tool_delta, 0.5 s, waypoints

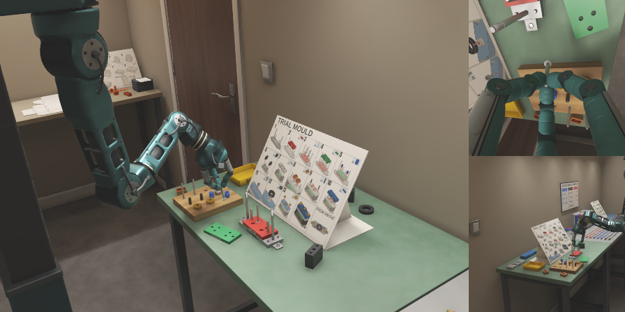R -87 613 1213, 17 97 20, -98 14 14, 1, tips 0 -9 152, 7 4 152, -7 4 152. Base. Camera 746, -3 39 92, 100 7 0

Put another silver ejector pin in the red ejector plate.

R571407516494518524499t500511495i487493492m513492491
